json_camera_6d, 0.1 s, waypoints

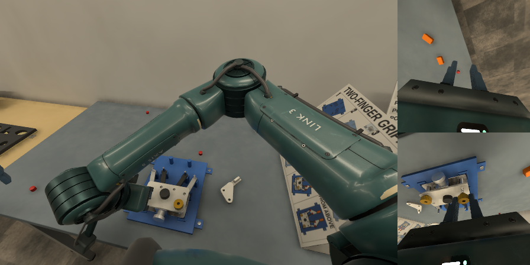R -149 160 424, 10 35 93, -98 -13 15, 24. L -450 112 353, 0 76 64, -70 46 -54, 31. Base. Head -17 40. Camera 483, 0 -76 -65
{"right": {"position": [-0.149, 0.160, 0.424], "rotation": [-0.174, 0.929, -0.327, -0.980, -0.129, 0.153], "gripper": 0.024}, "left": {"position": [-0.450, 0.112, 0.353], "rotation": [0.711, 0.452, -0.538, -0.703, 0.460, -0.543], "gripper": 0.031}, "base": [0.000, 0.000, 0.000], "head": [-0.294, 0.701]}

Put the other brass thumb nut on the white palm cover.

{"right": {"position": [-0.149, 0.162, 0.428], "rotation": [-0.168, 0.931, -0.324, -0.981, -0.126, 0.147], "gripper": 0.014}, "left": {"position": [-0.450, 0.112, 0.353], "rotation": [0.707, 0.457, -0.540, -0.707, 0.454, -0.542], "gripper": 0.031}, "base": [0.000, 0.000, 0.000], "head": [-0.291, 0.701]}
